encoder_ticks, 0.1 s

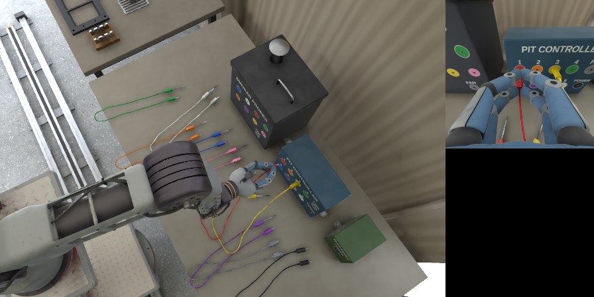R joints 8 71 110 -12 -70 89, 806 -49 136, 94 6 -34, 7 -100 1, 0, tips 18 -3 148, 18 8 148, -18 8 147, -18 -10 147. Torso joints 615. Base. Camera 538 -224 1175, 15 29 -95, 88 -47 0
2141,2850,3296,1914,1249,3065,0,18,-3,148,18,8,148,-18,8,147,-18,-10,147,615,0,0,2048

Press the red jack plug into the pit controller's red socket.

2135,2853,3280,1925,1264,3068,0,18,9,142,18,-10,139,-18,-8,140,-18,7,140,615,0,0,2048
